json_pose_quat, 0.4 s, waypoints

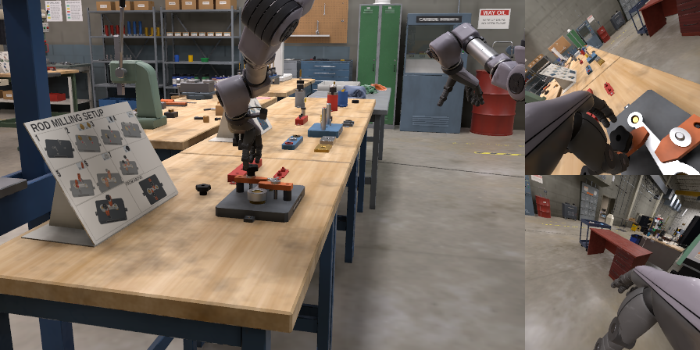R 419 -300 241, 34 -7 -94, -1 -100 7, 96, tips 15 -12 123, 26 105 124, 5 106 125, -16 106 122, -40 102 103. L 286 437 114, 2 1 -100, -83 56 -1, 54, tips 15 -13 124, 24 -81 125, 5 -81 125, -11 -40 66, -27 -37 59. Base. Camera -1075 796 440, 93 -27 -25, -28 -96 0
{"right": {"position": [0.419, -0.300, 0.241], "rotation": [0.033, 0.985, -0.002, 0.170], "gripper": 0.096, "thumb": [0.015, -0.012, 0.123], "index": [0.026, 0.105, 0.124], "middle": [0.005, 0.106, 0.125], "ring": [-0.016, 0.106, 0.122], "little": [-0.040, 0.102, 0.103]}, "left": {"position": [0.286, 0.437, 0.114], "rotation": [0.010, -0.471, 0.882, 0.001], "gripper": 0.054, "thumb": [0.015, -0.013, 0.124], "index": [0.024, -0.081, 0.125], "middle": [0.005, -0.081, 0.125], "ring": [-0.011, -0.040, 0.066], "little": [-0.027, -0.037, 0.059]}, "base": [0.000, 0.000, 0.000]}

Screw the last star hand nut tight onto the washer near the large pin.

{"left": {"position": [0.324, 0.481, 0.113], "rotation": [0.075, -0.534, 0.842, 0.011], "gripper": 0.053, "index": [0.023, -0.081, 0.125], "middle": [0.005, -0.082, 0.125]}}
